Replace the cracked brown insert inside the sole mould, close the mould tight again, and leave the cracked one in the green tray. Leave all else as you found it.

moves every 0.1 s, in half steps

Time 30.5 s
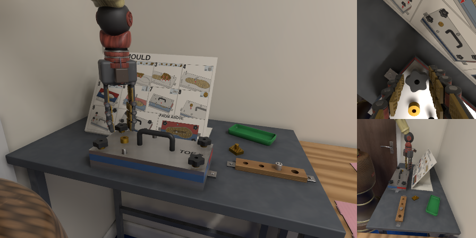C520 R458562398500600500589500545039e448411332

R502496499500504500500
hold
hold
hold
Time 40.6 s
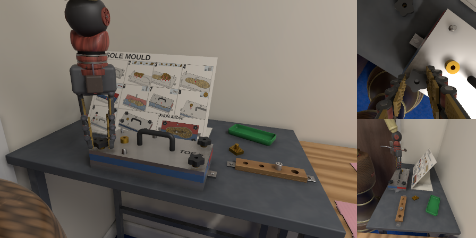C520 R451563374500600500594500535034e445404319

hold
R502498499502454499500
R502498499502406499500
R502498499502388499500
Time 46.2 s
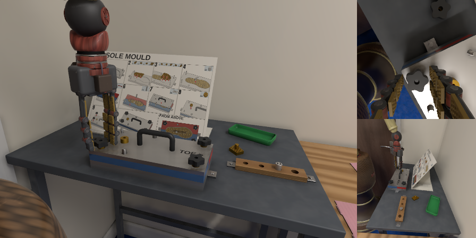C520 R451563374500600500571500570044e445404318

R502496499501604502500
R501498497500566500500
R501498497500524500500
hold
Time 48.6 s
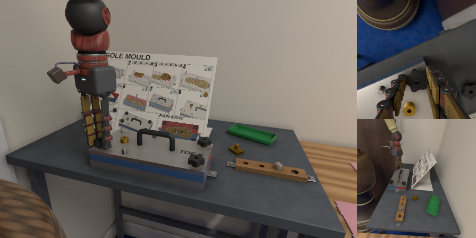C520 R452563374500600500414500552033e445404318

R499498498500388500500
R499498498500388500500
R499498498502388499500
R499498498502388499500
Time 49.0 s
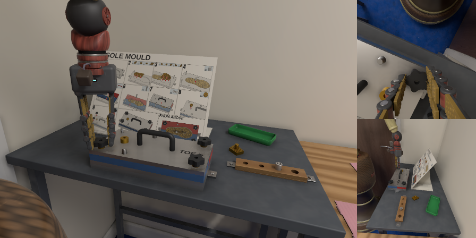C520 R452563374500600500404500472033e445404318

R499498498501388497500
R501498497501386497500
R501498497502386499500
R501498497502388499500
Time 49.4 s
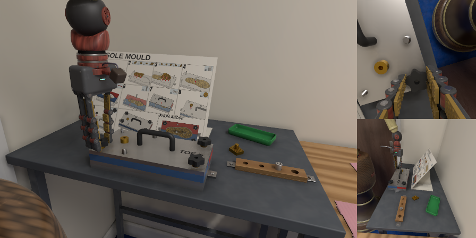C520 R452563374500600499458499409033e445404318

R501498497502388499500
R501498497502388499500
R501498497502388499500
R501498497502396499511
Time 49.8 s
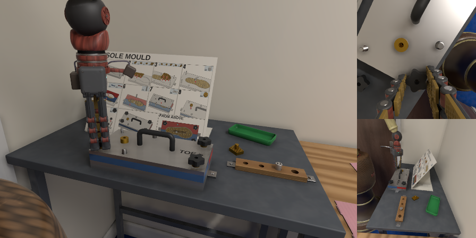C520 R451563374500600500539500408033e444404318

R501498497502432499500
R502498499502472499500
hold
R502496499501498502500
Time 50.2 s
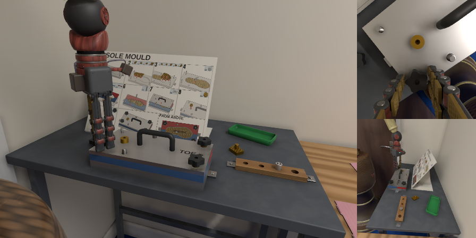C520 R451563374501600500565500424039e444404318

hold
R502496496500500500500
hold
hold
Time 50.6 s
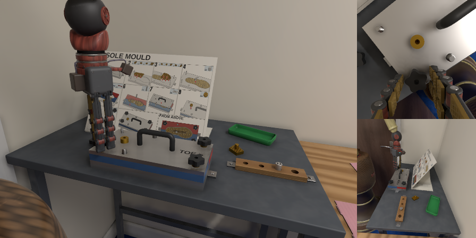C520 R451563374500600500566500425044e444404318

hold
R502498499500548500500
R502498499500594500500
R502498499501610502500
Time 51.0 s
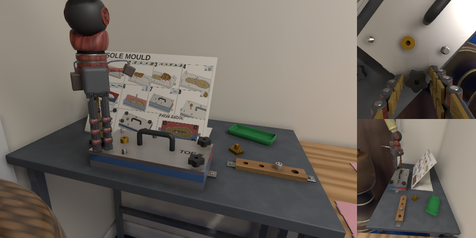C520 R451563374500600500546500411044e444404318

R501496497501612502500
R501496497500612500500
R502496499500612500500
R502498499500612500500
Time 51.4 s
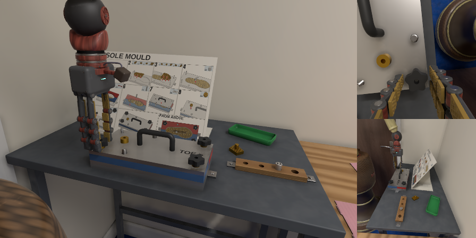C520 R451563374500600500456500410044e444404318

R502498496500612500500
R502498496501612502500
R501496497501612502500
R502496499500612500500
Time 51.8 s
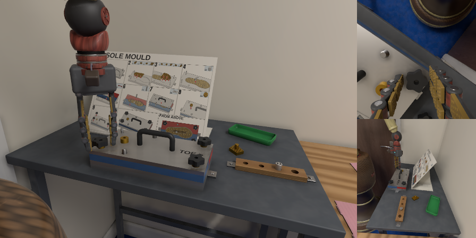C520 R451563374500600500404500473044e444404318

R502496499500612500500
R501498497501612502500
R502498496501612502500
R502496496501612502500
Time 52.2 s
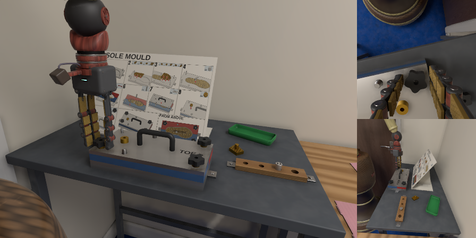C520 R451563374500600500416500554044e444404318

R501496497501612502500
R501496497500610500500
R502498499498610501500
R502498499501612502500
